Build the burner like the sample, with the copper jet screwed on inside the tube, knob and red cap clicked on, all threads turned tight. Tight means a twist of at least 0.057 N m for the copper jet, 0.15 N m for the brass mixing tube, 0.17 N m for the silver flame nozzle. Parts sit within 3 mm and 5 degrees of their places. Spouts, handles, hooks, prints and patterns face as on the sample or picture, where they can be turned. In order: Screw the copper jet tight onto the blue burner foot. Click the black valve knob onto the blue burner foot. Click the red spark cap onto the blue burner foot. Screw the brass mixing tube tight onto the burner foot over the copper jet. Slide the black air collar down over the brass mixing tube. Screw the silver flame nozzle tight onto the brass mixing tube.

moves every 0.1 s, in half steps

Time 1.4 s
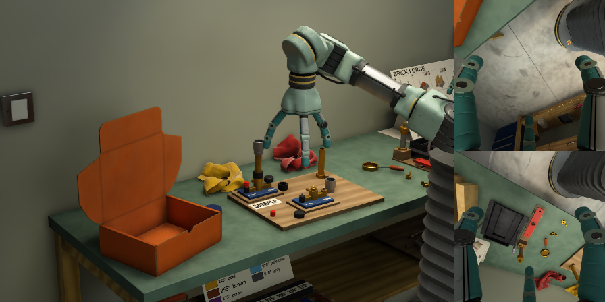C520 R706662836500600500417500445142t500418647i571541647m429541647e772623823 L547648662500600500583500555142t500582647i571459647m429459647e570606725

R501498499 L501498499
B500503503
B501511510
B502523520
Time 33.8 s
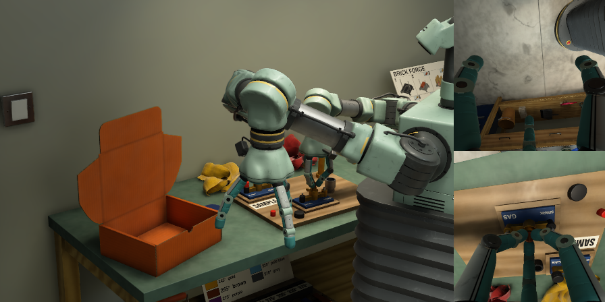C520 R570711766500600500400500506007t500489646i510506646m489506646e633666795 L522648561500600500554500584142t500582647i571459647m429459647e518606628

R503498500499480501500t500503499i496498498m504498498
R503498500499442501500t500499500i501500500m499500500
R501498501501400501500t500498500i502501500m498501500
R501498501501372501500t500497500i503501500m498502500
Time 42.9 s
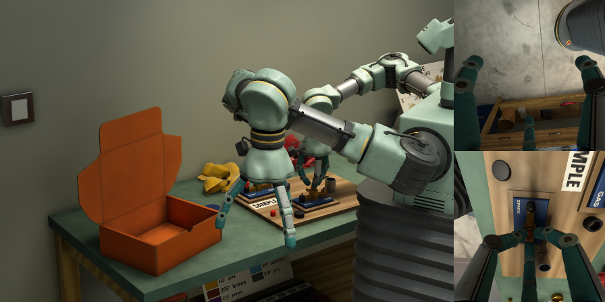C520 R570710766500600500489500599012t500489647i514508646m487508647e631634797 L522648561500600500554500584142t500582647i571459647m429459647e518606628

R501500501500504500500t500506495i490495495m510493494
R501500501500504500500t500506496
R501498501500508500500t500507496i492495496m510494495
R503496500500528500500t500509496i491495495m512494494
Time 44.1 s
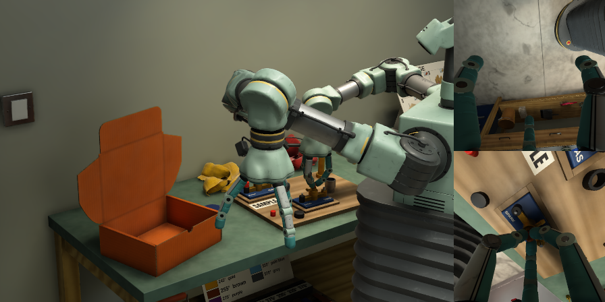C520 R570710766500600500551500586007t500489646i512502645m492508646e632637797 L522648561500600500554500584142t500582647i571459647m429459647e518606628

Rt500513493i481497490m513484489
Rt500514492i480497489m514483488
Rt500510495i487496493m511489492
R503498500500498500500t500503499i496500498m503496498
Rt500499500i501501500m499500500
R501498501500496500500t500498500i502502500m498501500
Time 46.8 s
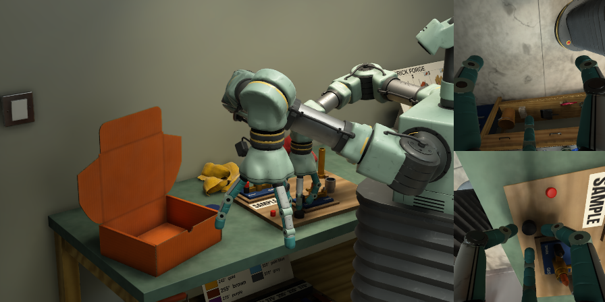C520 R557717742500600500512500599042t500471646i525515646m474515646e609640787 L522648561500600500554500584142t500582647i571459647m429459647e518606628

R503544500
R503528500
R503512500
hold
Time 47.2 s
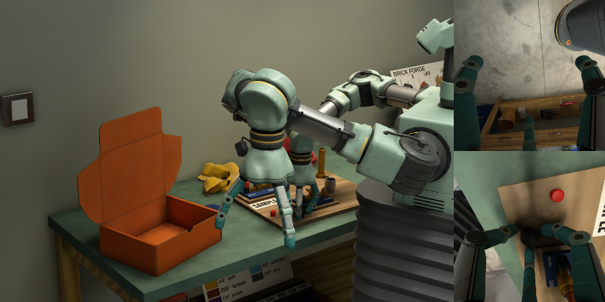C520 R557723742500600500511500599042t500471646i525515646m474515646e609645786 L522648561500600500554500584142t500582647i571459647m429459647e518606628

hold
hold
R503496503501498501500t500504500i497498500m503498500
Ri496498500
R503496503500496500500t500504500i496498500m503498500
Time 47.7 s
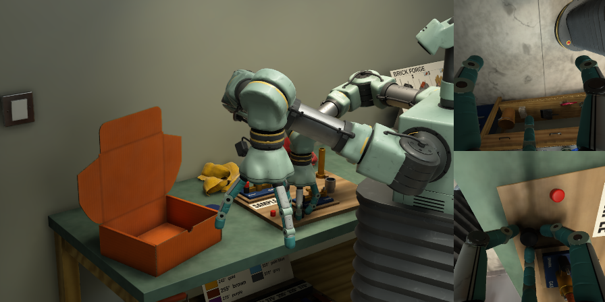C520 R557724742500600500511500599039t500473646i524514646m476514646e609644786 L522648561500600500554500584142t500582647i571459647m429459647e518606628

R504498501t500504500i496498500m503498500
R504498501500496500500t500504500i496498500m503498500
Rt500504500i496498500m503498500
R503498500500496500500t500504500i496497500m503498500
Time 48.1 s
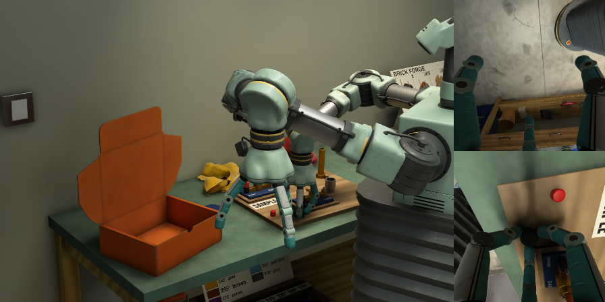C520 R557723743500600500509500600029t500478646i519511646m479512646e609644786 L522648561500600500554500584142t500582647i571459647m429459647e518606628

R503494500t500504500i496497500m503498500
R504472501500498500500t500501500i499499500m501500500
R507448507t500511494i485491491m515491492
R516422521500498500500t500523487i472484480m528484481
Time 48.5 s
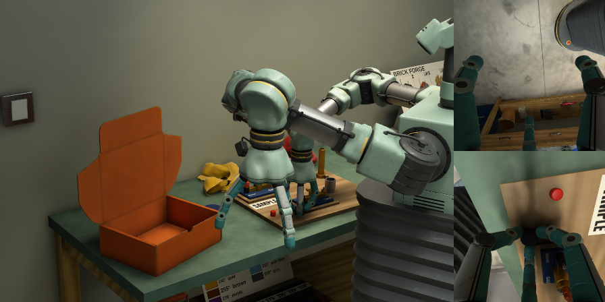C520 R558720743500600500507500600024t500481646i517510646m481511646e610642787 L522648561500600500554500584142t500582647i571459647m429459647e518606628

R529410536t500529481i465480470m536479471
R544412558500498500500t500528482i466481472m535480472
R556422575t500527483i467481473m535480473
R565438589500498500500
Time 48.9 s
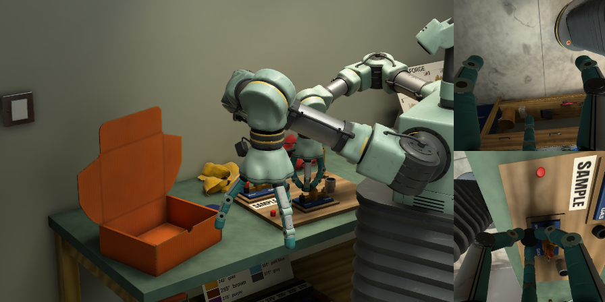C520 R562706750500600500506500600022t500483645i515509645m482511645e620631792 L522648561500600500554500584142t500582647i571459647m429459647e518606628

R569454593i467482474
R566480587500498500500
R557506576
R543530557500498500500
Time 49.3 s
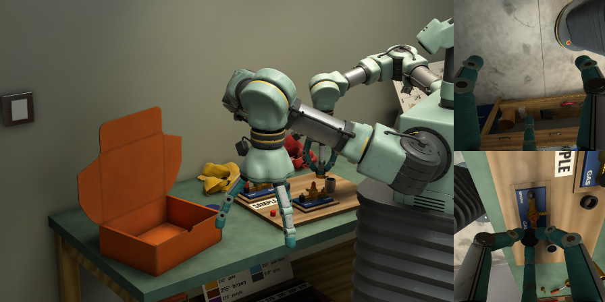C520 R575700768500600500505500600022t500483645i515509645m482511645e638628798 L523648561500600500554500584142t500582647i571459647m429459647e518606628

R526544536
R513548515
R506540506
R503524500
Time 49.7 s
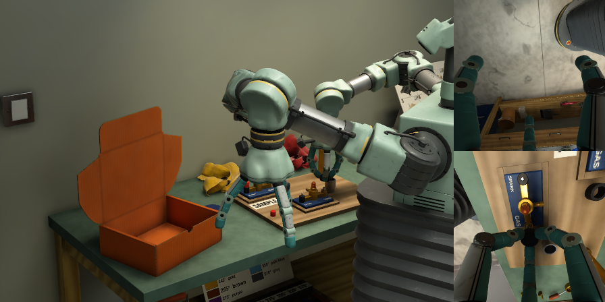C520 R578708772500600500505500600022t500483645i515509645m482511645e642633800 L522648562500600500554500584142t500582647i571459647m429459647e518606628

hold
R501500499
Rt500526484i466483474m535479472
hold
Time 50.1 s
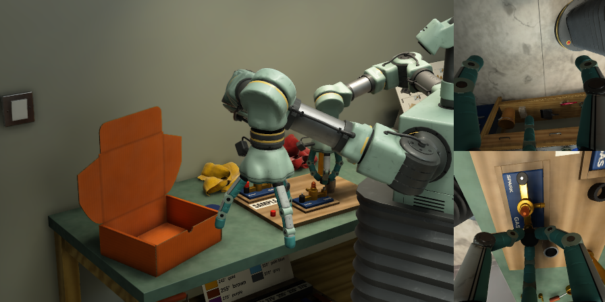C520 R578710772500600500505500600022t500483645i515509645m482511645e642634800 L522648561500600500554500584142t500582647i571459647m429459647e518606628

hold
hold
R501498499
R500498494
R498500493
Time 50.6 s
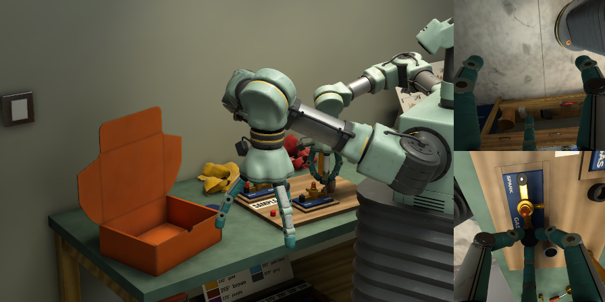C520 R578710772500600500505500600022t500483645i515510645m481511645e641634800 L522648561500600500554500584142t500582647i571459647m429459647e518606628

R500504494
R501508499
R503512500
R503512500
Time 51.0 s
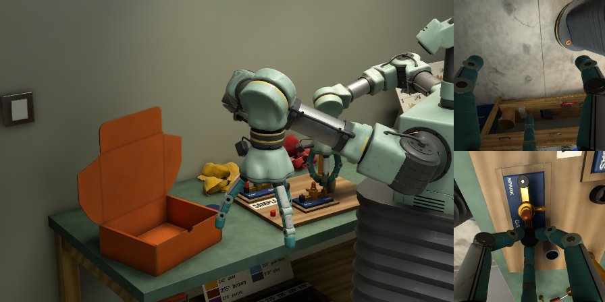C520 R578711771500600500505500600022t500483645i515510645m481511645e641635800 L522648561500600500554500584142t500582647i571459647m429459647e518606628

R503512500
R503510500
R503508500
R501508499
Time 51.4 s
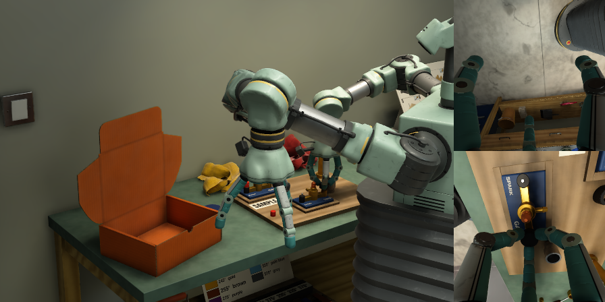C520 R578713771500600500505500600022t500483645i514510645m481510645e640636800 L523648561500600500554500584142t500582647i571459647m429459647e518606628

R501510499
R501510499
R503512500
R503516500
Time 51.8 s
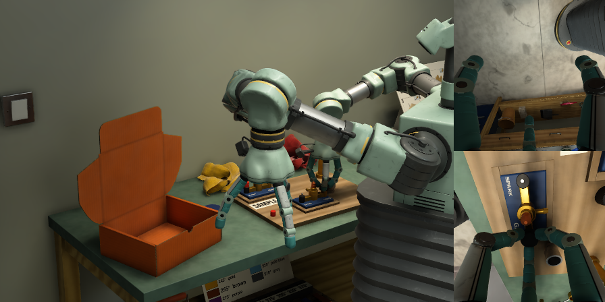C520 R578715771499600500505500600021t500483645i514510645m481510645e640637800 L523648561500600500554500584142t500582647i571459647m429459647e518606628

R503520500
R503522500
R501498501t500526484i468480474m535480474
hold
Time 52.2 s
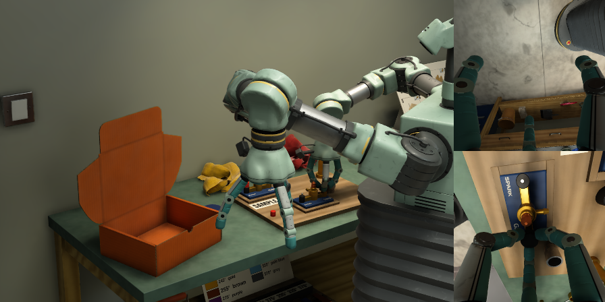C520 R578715771499600500505500600021t500483644i514510645m481511645e640637800 L523648561500600500554500584142t500582647i571459647m429459647e518607628

hold
hold
hold
hold
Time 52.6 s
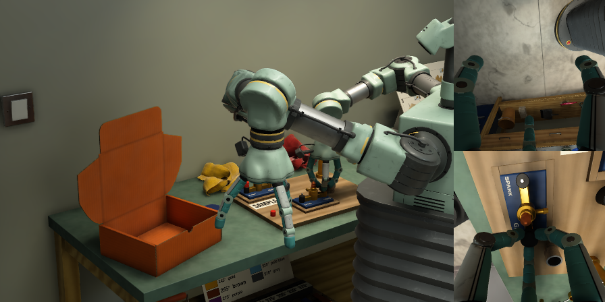C520 R578715771500600500505500600021t500483645i514510645m481510645e640637800 L522648561500600500554500584142t500582647i571459647m429459647e518607628

R503500500500498500500t500522488i473484480m530484481
R501500499500496500500t500509496i489493494m512493495
Rt500499500i501500500m500500501
R501496499500496500500t500498500i502501500m499501500
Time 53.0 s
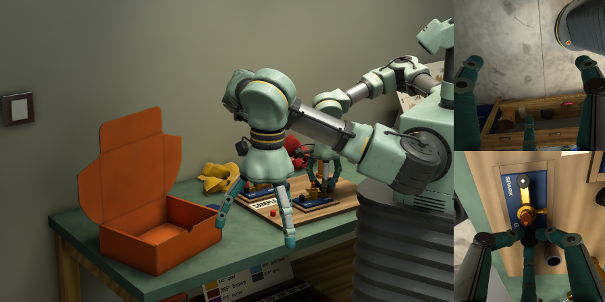C520 R578715771500600500503500600024t500482645i515510645m480511646e640637800 L522648561500600500554500584142t500582647i571459647m429459647e518606628

R501472499500492500500t500497500i502501500m498501500
R497442494500488500500i502501500
R483418486500482503500t500498500
R467416471500480500500t500497500i504502500m500501500
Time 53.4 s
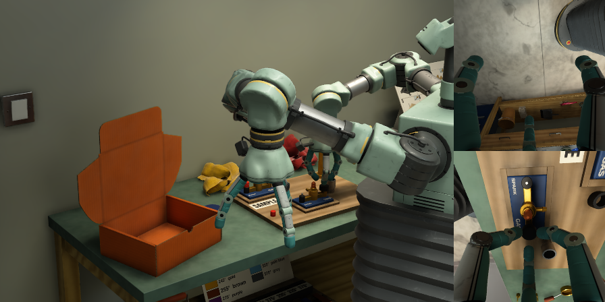C520 R577707771500600500497500600029t500479645i518512645m478512646e639632799 L522648562500600500554500584142t500582647i571459647m429459647e518606628

R441436455500476500500t500496501i504501501m500501500
R419462440500476500500t500496501i504501501
R402494429500476500500t500497501i503501501m499501501
R393514421500476500500
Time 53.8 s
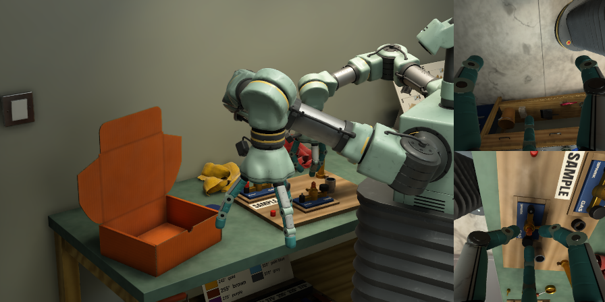C520 R566699763500600500484500599034t500475646i521513646m478513646e625627794 L523648561500600500554500584142t500582647i571459647m429459647e518606628

R390534418500476500500
R393546421499476501500
R412550433499476501500
R434548451500476503500
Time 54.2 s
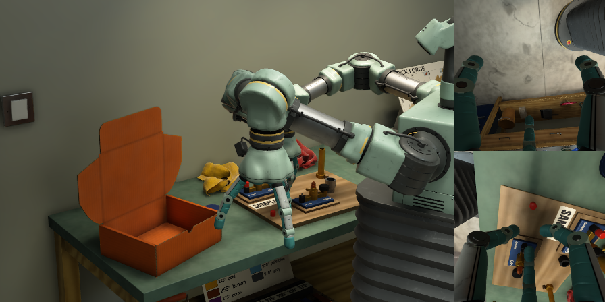C520 R544707747501600500468500595037t500474646i523513646m477513647e604632782 L522648561500600500554500584142t500582647i571459647m429459647e518606628

R464536471501478501500
R486522489500482503500
R499508499
hold
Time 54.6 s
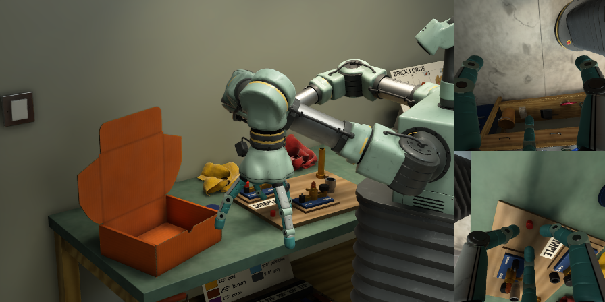C520 R539712744500600500457500590037t500474646i523513646m477513647e599635778 L522648561500600500554500584142t500582647i571459647m429459647e518606628

hold
R503496500500500500500
hold
hold
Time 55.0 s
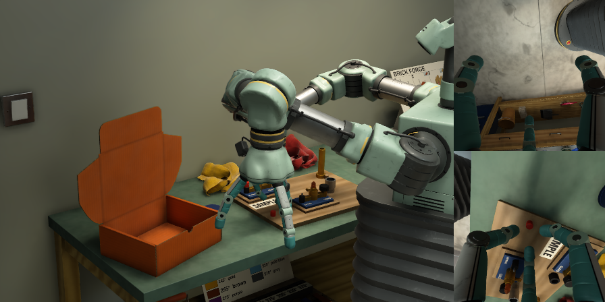C520 R539712744500600500457500590037t500474646i523513646m477513647e598635778 L522648561500600500554500584142t500582647i571459647m429459647e518606628

R504514501
R503532503
R503550503
R501554501
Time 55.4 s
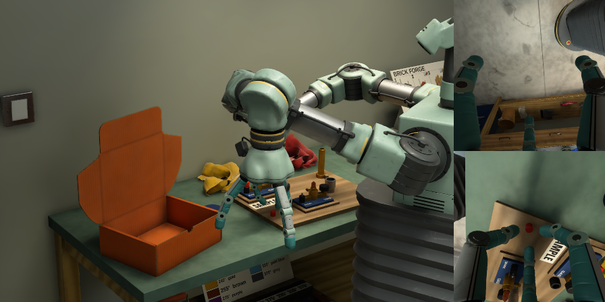C520 R539717744500600500457500590037t500474646i523513646m477513647e598638778 L522648561500600500554500584142t500582647i571459647m429459647e518606628

R503544500
R503530500
R504512501
hold
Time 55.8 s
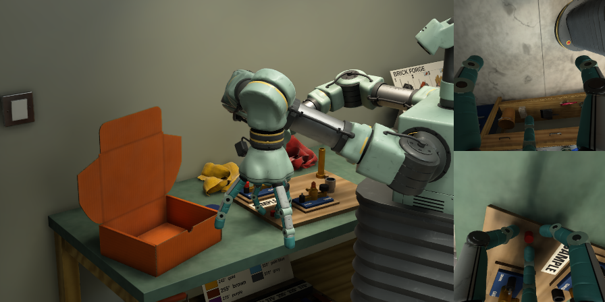C520 R539724744500600500457500590037t500474646i523513646m477513647e597642777 L522648561500600500554500584142t500582647i571459647m429459647e518606628

hold
hold
hold
Rt500504500i496497500m505497500
R503496500500498500500
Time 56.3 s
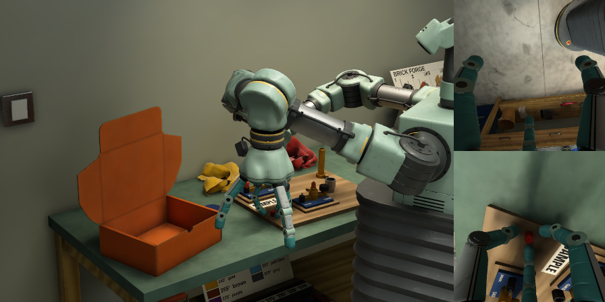C520 R539724744500600500457500590035t500475646i522513646m478513647e597642777 L522648561500600500554500584142t500582647i571459647m429459647e518606628

R503496500500496500500t500504500m505497500
Rt500504500i496498500m505497499
R503498500500496500500t500504500i496498500m505497499
Rt500504500i496498500m505497500
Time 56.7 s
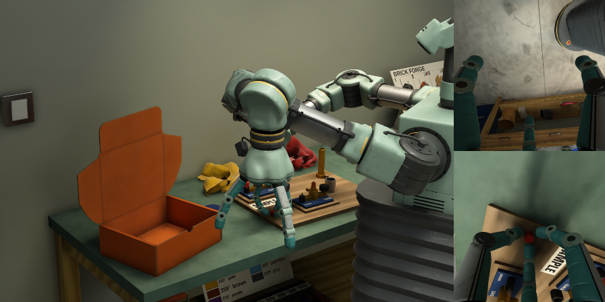C520 R539723744500600500455500589023t500480646i517510647m484509646e597642777 L522648561500600500554500584142t500582647i571459647m429459647e518606628

R503498500500496500500t500504500i496498500m504498500
Rt500504500i496498500m504498500
Rt500504500i496497500m504498500
R503494500500496500500t500504500i496497500m504498500
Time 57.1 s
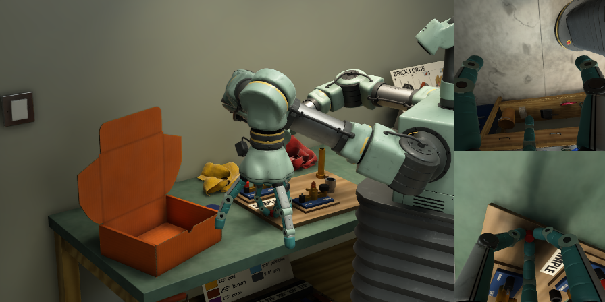C520 R539724744500600500453500588013t500485647i513508647m488507647e597642777 L522648561500600500554500584142t500582647i571459647m429459647e518606628

R507482504500492500500t500503498i495497497m505497497
R517468511500486500500t500513493i483490489m517490489
R545448531500480500500t500521487i473485479m526485479
R572436552500476500500t500524485i471484476m528484476
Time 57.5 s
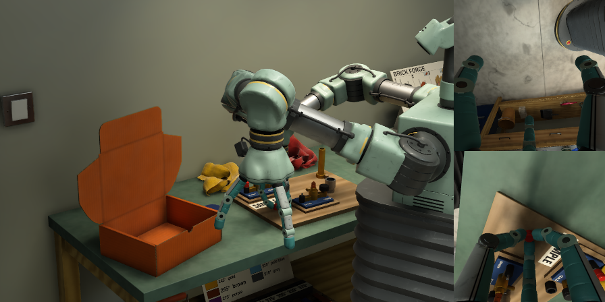C520 R543718747500600500445500584008t500487645i511507646m491505645e600638779 L522648561500600500554500584142t500582647i571459647m429459647e518606628

R594432570500472500500t500523486i472484478m527484478
R601442574500472500500i473483478
R584464560499472499500m527485479
R558486541499472499500
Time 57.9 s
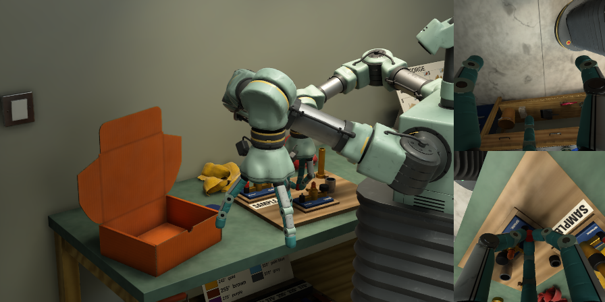C520 R559709759500600500432500573008t500487645i511507645m491505645e617630790 L523648562500600500554500584142t500582647i571459647m429459647e518606628

R529500519499476499500
R513506507500480500500
R503504500
hold
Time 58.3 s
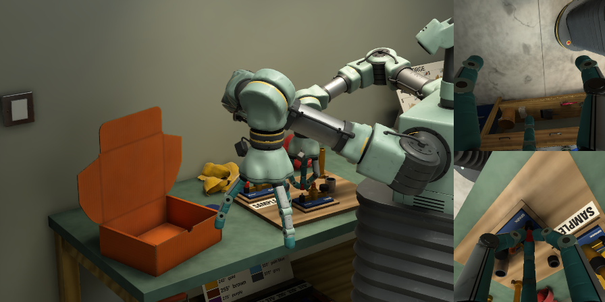C520 R561710760500600500424500565008t500487645i511507645m491505645e621629792 L522648561500600500554500584142t500582647i571459647m429459647e518606628

hold
hold
R504498501
hold
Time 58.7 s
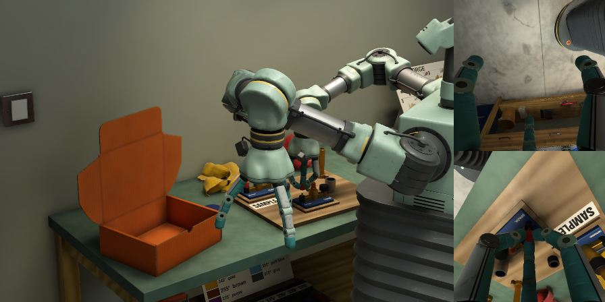C520 R561710760500600500424500565008t500487645i511507645m491505645e621630792 L522648561500600500554500584142t500582647i571459647m429459647e518606628

R504500504
R503504503
R503508503i473482478
R503510500
